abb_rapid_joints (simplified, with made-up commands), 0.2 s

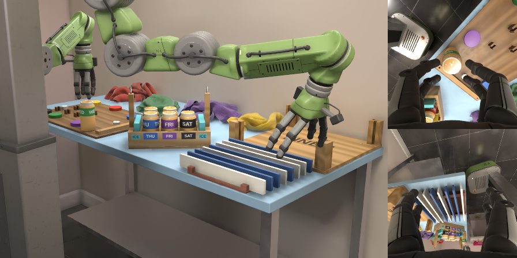R joints 70 16 65 18 130 152 -111, 290 -607 156, 11 33 -94, -95 31 0, 126, tips 18 -74 147, 18 74 147, -18 74 147, -18 -74 147. L joints 16 -25 80 58 120 148 -43, 449 298 150, 0 0 -100, 83 55 0, 48, tips 18 32 146, 18 -32 147, -18 -32 147, -18 32 146. Torso joints 769. Base. Camera -831 -1076 532, 79 55 -27, 57 -82 0
T_ROB_R: MoveAbsJ [69.8,15.7,65.1,18.0,130.0,152.3,-111.4], v10, fine, tool0;
T_ROB_R: g_MoveTo 126.1;
T_ROB_R: Set_thumb [18.4,-73.9,146.7];
T_ROB_R: Set_index [18.4,73.7,146.7];
T_ROB_R: Set_middle [-18.4,73.7,146.7];
T_ROB_R: Set_ring [-18.4,-73.7,146.7];
T_ROB_L: MoveAbsJ [15.7,-25.5,80.1,58.4,119.7,148.4,-42.6], v10, fine, tool0;
T_ROB_L: g_MoveTo 47.7;
T_ROB_L: Set_thumb [18.4,32.2,146.3];
T_ROB_L: Set_index [18.4,-31.5,146.8];
T_ROB_L: Set_middle [-18.4,-32.0,146.6];
T_ROB_L: Set_ring [-18.4,31.6,146.3];
Set_torso [768.8];
Set_base [0.0,0.0,0.0];

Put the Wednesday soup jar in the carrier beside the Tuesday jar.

T_ROB_R: MoveAbsJ [69.7,15.6,65.2,18.0,130.0,152.3,-111.4], v10, fine, tool0;
T_ROB_R: Set_index [18.4,73.6,146.7];
T_ROB_R: Set_middle [-18.4,73.6,146.7];
T_ROB_R: Set_ring [-18.4,-73.6,146.7];
T_ROB_L: MoveAbsJ [15.7,-25.2,79.6,58.5,120.0,148.0,-42.4], v10, fine, tool0;
T_ROB_L: g_MoveTo 47.9;
T_ROB_L: Set_thumb [18.4,31.7,147.1];
T_ROB_L: Set_middle [-18.4,-32.2,146.6];
T_ROB_L: Set_ring [-18.4,31.4,147.1];
Set_base [0.0,-0.1,0.0];
